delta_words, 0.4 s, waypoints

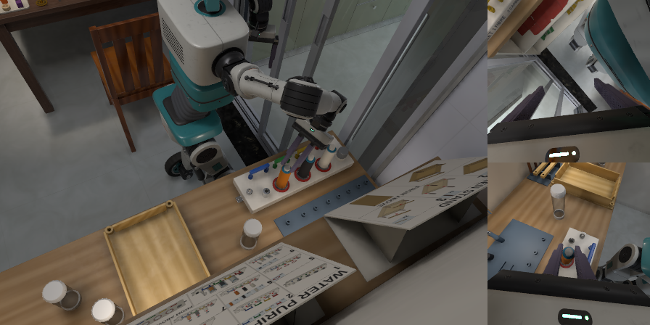R 244 983 605, -43 79 -44, -71 1 71, 29. L 121 936 1046, 1 100 0, -100 1 4, 128. Base. Camera 1164, 8 85 52, 100 -9 0

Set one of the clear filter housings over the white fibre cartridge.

R right 26 up 30 near 29 tipaway 10 ccw 25 tipright 4 open 44 L right 0
